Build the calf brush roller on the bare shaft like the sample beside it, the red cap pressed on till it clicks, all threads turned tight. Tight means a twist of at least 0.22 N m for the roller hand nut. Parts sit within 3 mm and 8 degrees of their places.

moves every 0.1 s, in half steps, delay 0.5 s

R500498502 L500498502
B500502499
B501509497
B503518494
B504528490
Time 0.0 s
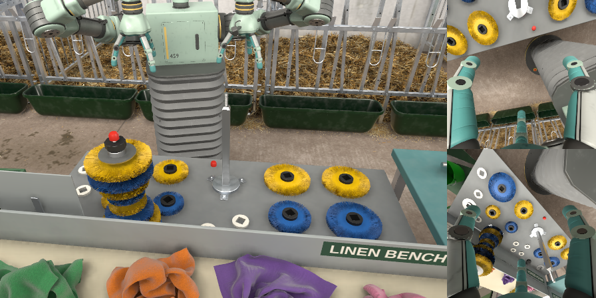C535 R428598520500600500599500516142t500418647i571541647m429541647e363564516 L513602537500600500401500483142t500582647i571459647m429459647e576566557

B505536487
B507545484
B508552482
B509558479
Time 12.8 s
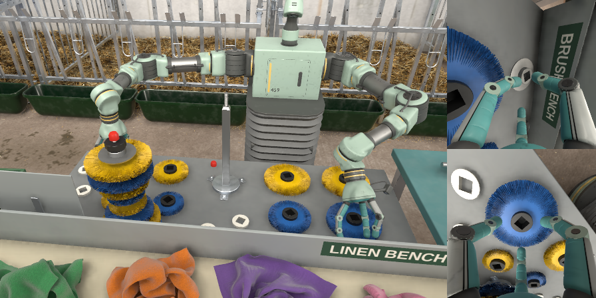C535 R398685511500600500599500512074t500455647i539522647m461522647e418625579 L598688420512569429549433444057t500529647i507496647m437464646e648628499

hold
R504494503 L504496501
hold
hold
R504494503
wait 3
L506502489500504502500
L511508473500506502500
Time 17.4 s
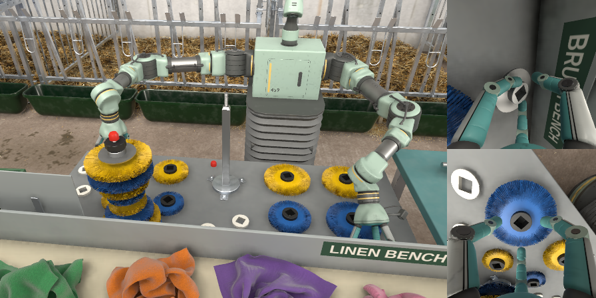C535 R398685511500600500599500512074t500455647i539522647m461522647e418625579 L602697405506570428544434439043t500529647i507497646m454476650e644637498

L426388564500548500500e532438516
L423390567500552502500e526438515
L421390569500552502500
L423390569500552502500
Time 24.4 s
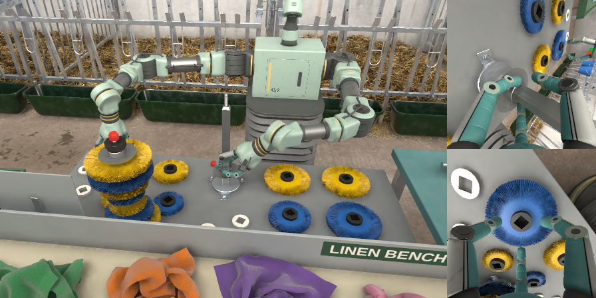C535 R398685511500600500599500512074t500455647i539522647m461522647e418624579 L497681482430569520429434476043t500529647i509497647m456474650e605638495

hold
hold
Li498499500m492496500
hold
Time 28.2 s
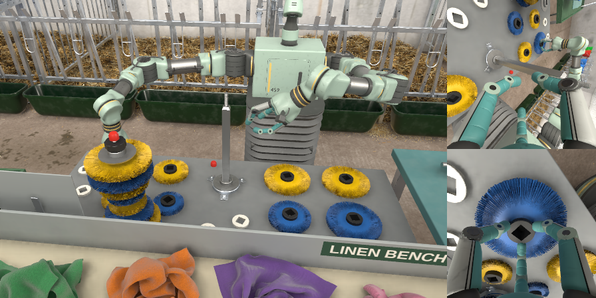C535 R398695511500600499599500512043t500470646i525515646m475515646e418628578 L522630476430569520429434475058t500529647i508495647m437464647e624608496

R580378484500464500500 L624530579
R591380480500456500500 L624530579
R597380481500454500500 L624530579
R597380481500454500500 L624530579
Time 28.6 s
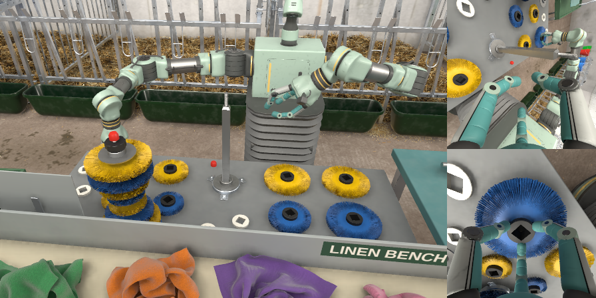C535 R398689511500600500599500514043t500470646i525515646m475515646e418626579 L538623484430569519429434475058t500529647i508495647m437464647e641606500

R599380481500454500500 L624530579
R599380479500454500500 L624530579
R599380479502452500500 L622530577
R597380481502452500500 L617528574
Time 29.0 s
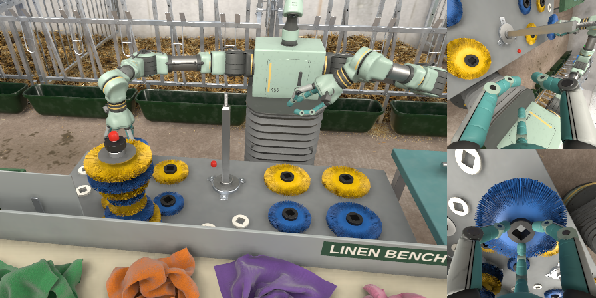C535 R409671508500600500595500530043t500470646i525515646m475515646e419621578 L557628496430568519429434475058t500529647i508495647m437464647e662610508

R595380480500452500500 L602524565
R595378482500454500500 L582518553
R591376482500454500500 L554512536
R589372481500454500500 L531506522
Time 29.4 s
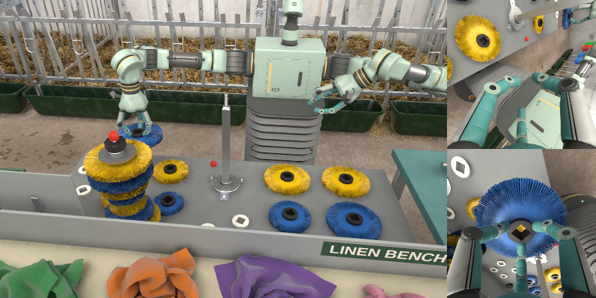C535 R424653505500600499585500553043t500470646i525515646m475515646e421613573 L576633508430568519429434475058t500528647i508495647m437464647e680615521

R584370483500452500500e569390466
R580370482500452500500e578384471
R584376485500452500500
R591390482498452500500
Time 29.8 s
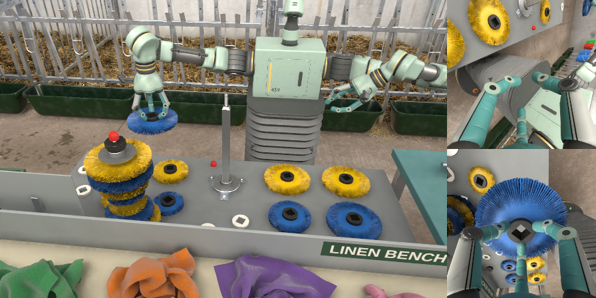C535 R439634502500600500568500573043t500470646i525515646m475515646e426601566 L593637519430568519429434475058t500528647i508495647m437464647e694620537

R603414480498452500500
R612442475498454500500
R620468475500456500500
R623486473500458500500
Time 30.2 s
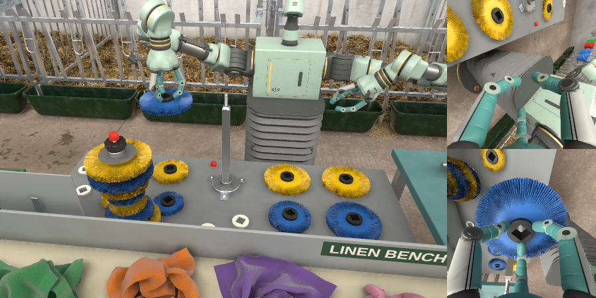C535 R452615498500600500548500588043t500470646i525515646m475515646e435585560 L597638521430568520429434475058t500529647i508495647m437464647e696621542

R622498475500460500500
R620502475500462500500
R609504479500466498500i467479480
R591504482500472498500
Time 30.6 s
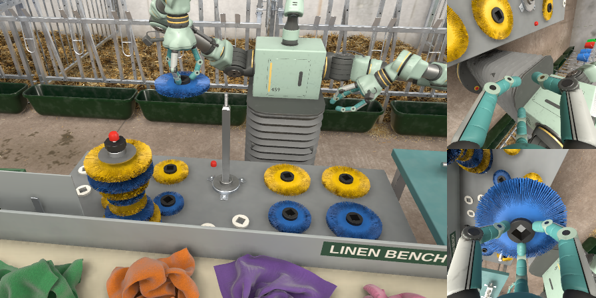C535 R467600495500600500523500597043t500470646i525515646m475515646e448572555 L597638521430569520429434475058t500529647i508495647m437464647e696621542

R563502489500480498500
hold
hold
R502496502498498500500
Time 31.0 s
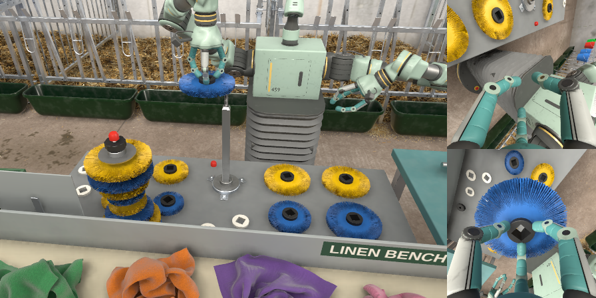C535 R486599490500600500501500600043t500470646i525515646m475515646e457569547 L597638521430569520429434475058t500529647i508495647m437464647e696621542

hold
hold
hold
hold
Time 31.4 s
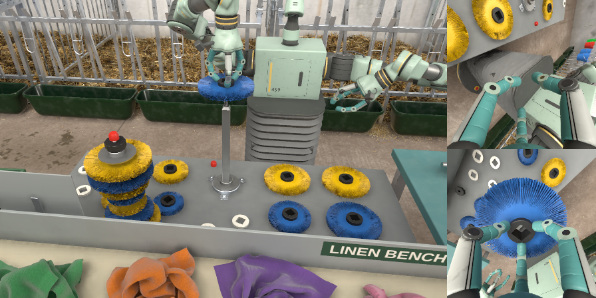C535 R499600488500600501488499599043t500470646i525515646m475515646e464569542 L597638521430568520429434475058t500529647i508495647m437464647e696621542

R495498503 L496498501
R493500505
L494498501
hold
hold
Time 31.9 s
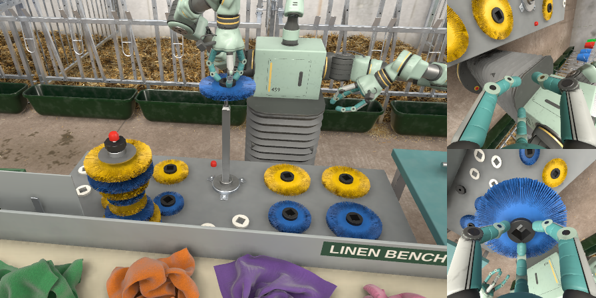C535 R499600487500600500487500599043t500470646i525515646m475515646e464569542 L597638521430568520429434475058t500529647i508495647m437464647e696621542

hold
hold
R500512502
R500532502500500498500
R500558502
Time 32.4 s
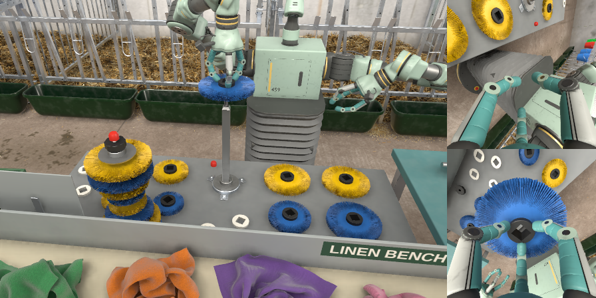C535 R498600488500600500487500599043t500470646i525515646m475515646e463569542 L597638521430568520429434475058t500529647i508495647m437464647e696621541

R500578502
R500578502e466562476
R499570504e472558477
R499560504
R499554504
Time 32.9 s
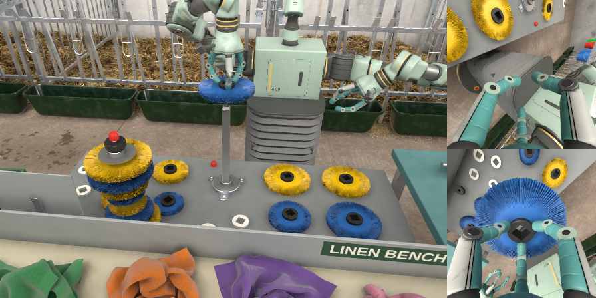C535 R499603488500600500487500599043t500470646i525515646m475515646e462570541 L597638521430568520429434475058t500529647i508495647m437464647e696621541

R504550499500500500500
R511548496
R511530496
hold
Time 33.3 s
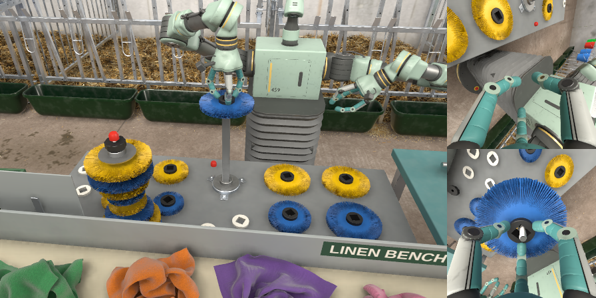C535 R499615487501600500487500599043t500470646i525515646m475515646e456579538 L596638521430568520429434475058t500529647i508495647m437464647e696621541

hold
hold
hold
Rt500484500i499500500m496502499
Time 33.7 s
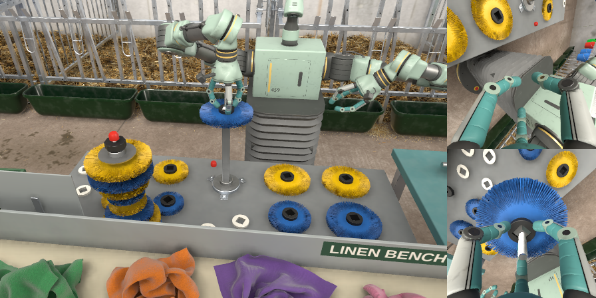C535 R499623488500600501488499599043t500471646i526515646m476516646e453585536 L596638521430569520429434476058t500529647i508495647m437464647e696621541

Rt500475502m484509502
Rt500471502m482510503
Rt500476499m482510502
Rt500494499i495496499m487508499
Rt500503499m491505497
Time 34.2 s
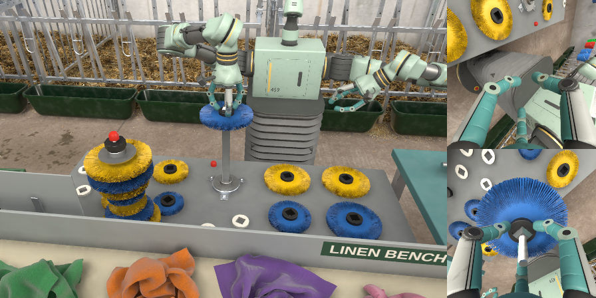C535 R499624488500600501488499599043t500471646i526516646m476516646e453586536 L596638521430569520429434475058t500529647i508495647m437464647e696621541

Rt500507500m495503498
Rm498501499
hold
hold
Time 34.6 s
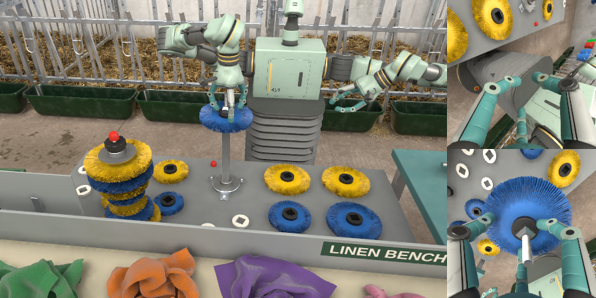C535 R500624487500600501487499599081t500440647i531520647m458526649e454587535 L596638521430568520429434475058t500529647i508495647m437464647e696621541

R502496502497500493500
R500494502494500487500
R497492504490500476500
R495490503488500467500
R493488505483500460500
R491486504481500456500
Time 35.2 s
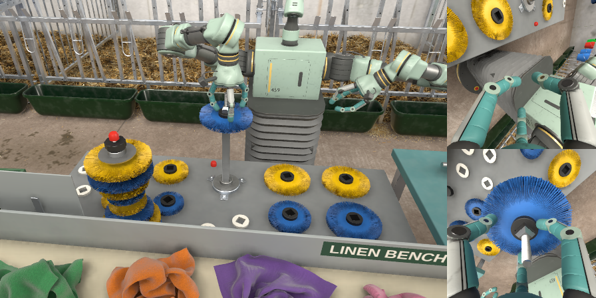C535 R500624487501600501487500599082t500446646i531519647m452530646e453587535 L596638521430569520429434475058t500529647i508495647m437464647e696621541

R489486506479500456500
R489488506480500454500
R489488506480500454500
R489492506482500454500
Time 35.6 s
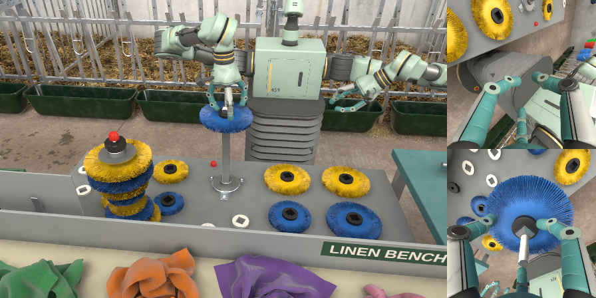C535 R500624487510599497488505599082t500446646i532519648m452530646e449590537 L596638521430569520429434475058t500529647i508495647m437464647e696621541

R488508508482498454500
R489532506483500458500
R493568507487500469500
R497600504491500480500
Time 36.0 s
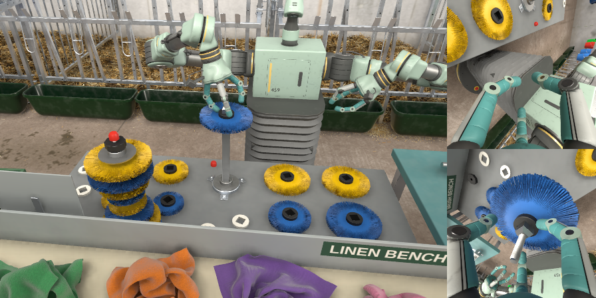C535 R499622487532594487490517598082t500446646i531519648m452530646e440600542 L596638521430569520429434475058t500529647i508495647m437464647e696621541

R500622502496500491500
R502634502
R504638503
R504640503
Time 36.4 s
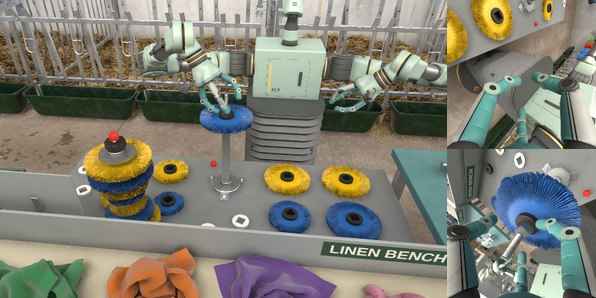C535 R497623488553582479495528596081t500446646i531519647m452530646e431612549 L596638521430569520429434475058t500529647i508495647m437464647e696621541

R504640501
R504638501
R504632501
R504624501
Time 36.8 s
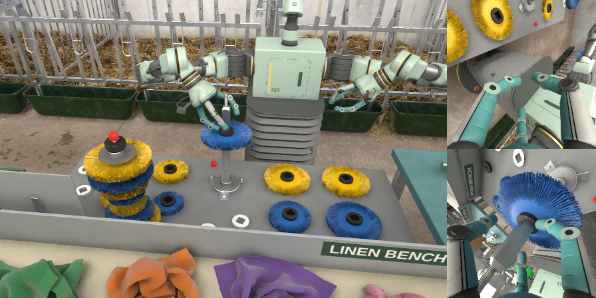C535 R496640488560576476498532595081t500446646i530518647m452530646e426624555 L596638521430569520429434475058t500529647i508495647m437464647e696621541

R504600501
R502574502
R491538506
R477512512
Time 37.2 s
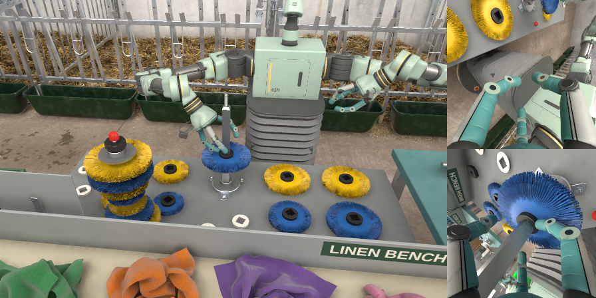C535 R496662488560576476498532595081t500446646i530518647m452530646e424634560 L596638521430569520429434475058t500529647i508495647m437464647e696621541

R458486519
R443472524
R443466524t500499500m500499500
R451468522t500498500
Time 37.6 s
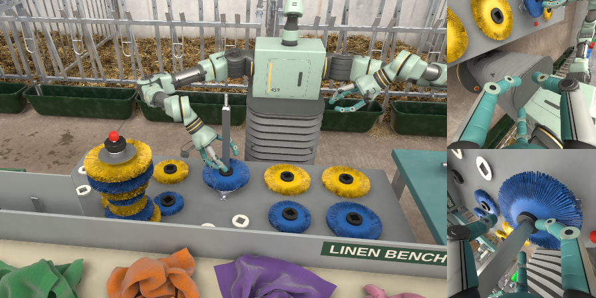C535 R496679488560576476498532595081t500446646i530518647m452530646e424641562 L596638521430569520429434475058t500529647i508495647m437464647e696621541

R471478515
Rm500499500
Rt500499500
hold
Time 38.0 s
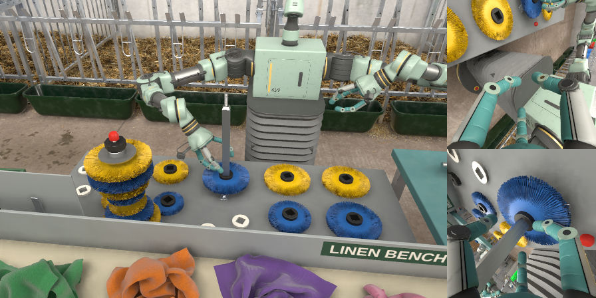C535 R492680490560576476498532595077t500446646i526515647m452530646e423640566 L596638521430569520429434475058t500529647i508495647m437464647e696621541

hold
hold
hold
R502498500
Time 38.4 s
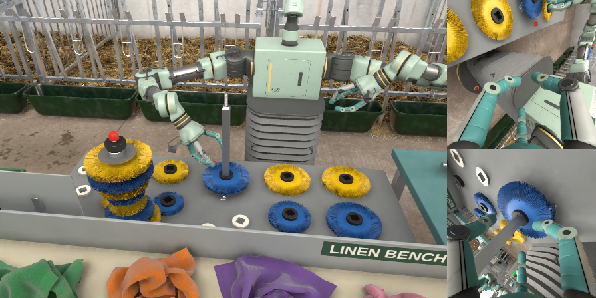C535 R485676493560576476498532595078t500445646i526515647m452529646e421638571 L596638521430569520429434475058t500529647i508495647m437464647e696621541

L502498502
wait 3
Rt500513500i491495500m491505500
Rt500521501i493495502
Rt500521500i493495501m491505500
Rt500517500i493495501m493504500
Ri491495500m494503500
Rt500505500i491495499
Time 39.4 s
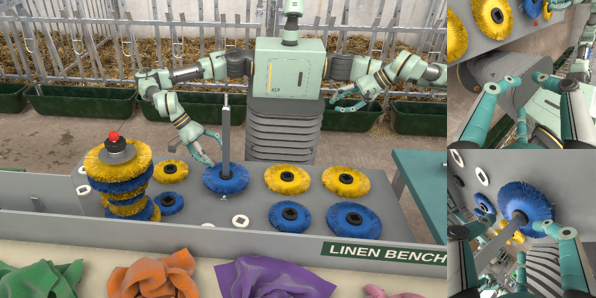C535 R485676493560576476498532595079t500444646i526515647m452528646e421638571 L596638521430569520429434475058t500529647i508495647m437464647e696621541

Ri492496498
hold
hold
R488486508
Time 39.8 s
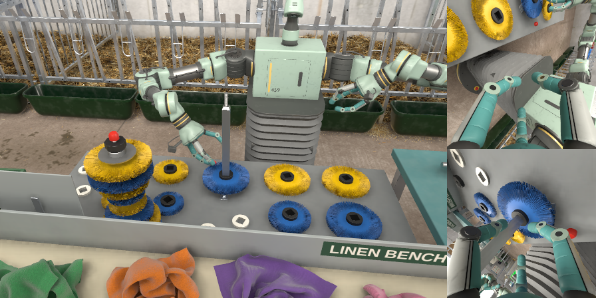C535 R485676493560576476498532595065t500467647i518510648m442534647e421638571 L596638521430569520429434475058t500529647i508495647m437464647e696621541

R471476513500502500500
R441472524497510504500
R413476533497520506500
R391490539496532509500
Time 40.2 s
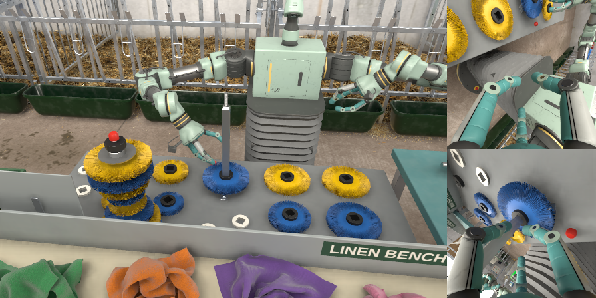C535 R485676493560576476498532595057t500472647i508505647m438536647e421638571 L596638521430569520429434475058t500529647i508495647m437464647e696621541

R381504542496542513500
R377514541493548515500
R377518541493550515500
R375520541493550515500
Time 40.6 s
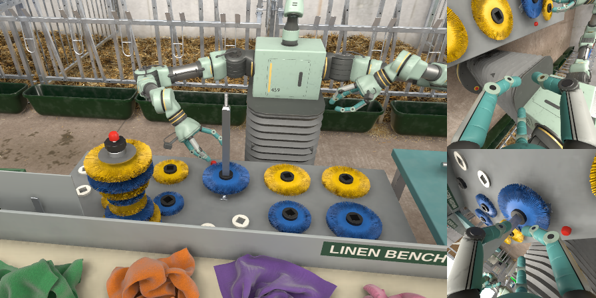C535 R480673495559577474500532595057t500472647i508505647m438536647e420636574 L596638521430569520429434475058t500529647i508495647m437464647e696621541

R375520541493550515500
R375520541493548515500
R377520539493548515500
R377520539493550515500e509474561
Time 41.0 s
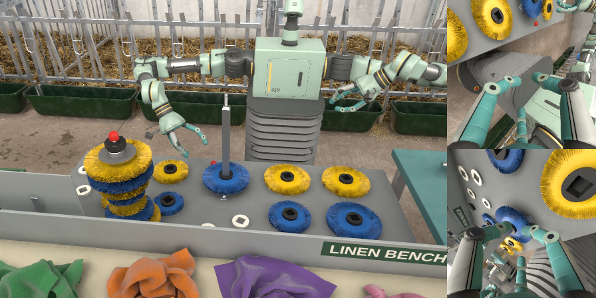C535 R462674500546579460518535592057t500472647i508505647m438536647e417631590 L596638521430569520429434475058t500529647i508495647m437464647e696621541

R377520539493550517500
R375518539493550517500
R375520539493550517500
R377520539493550515500
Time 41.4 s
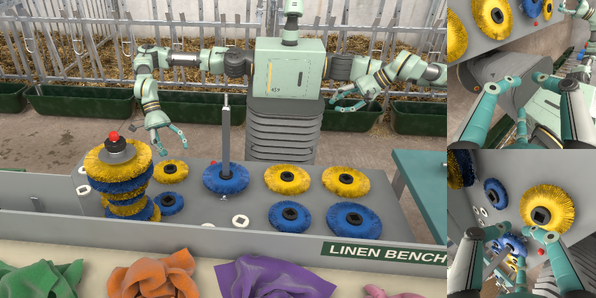C535 R441677506528580447539541583057t500472647i508505647m438536647e417624605 L596638521430569520429434475058t500529647i508495647m437464647e696621541

R377520539493550515500
R377518539493550515500
R378520537495550515500
R376520537495550515500
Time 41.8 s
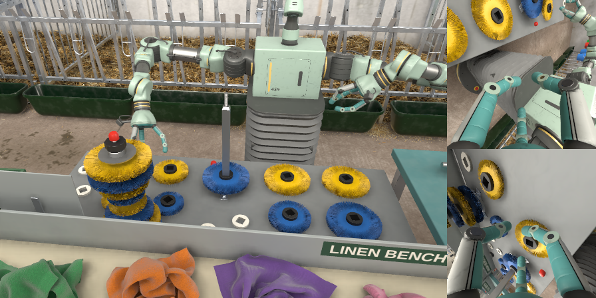C535 R421681511506580440556548568057t500472647i508505647m438536647e419620615 L596638521430569520429434475058t500529647i508495647m437464647e696621541

R378520535493550515500
R382520536493548515500
R388518533493546515500
R408512526494538513500
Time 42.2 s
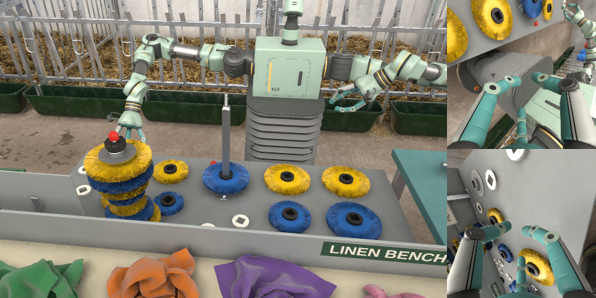C535 R401685517483577439568555550057t500472647i508505647m438536647e420618620 L596638521430569520429434475058t500529647i508495647m437464647e696621541

R431508520496530509500
R459504513
hold
hold
